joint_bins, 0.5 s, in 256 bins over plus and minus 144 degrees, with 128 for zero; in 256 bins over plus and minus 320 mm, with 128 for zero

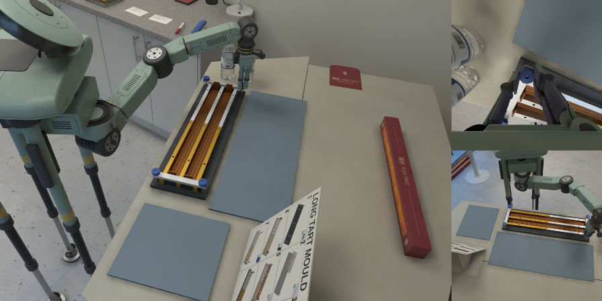R joints -65 109 85 52 78 106 2, 729 396 74, 0 0 -100, 16 -99 0, 26. Torso joints 604. Base. Camera 598 -910 933, 5 72 -69, 100 -1 5

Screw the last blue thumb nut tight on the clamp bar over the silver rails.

128 127 126 128 130 129 181 45 128 128 128 128
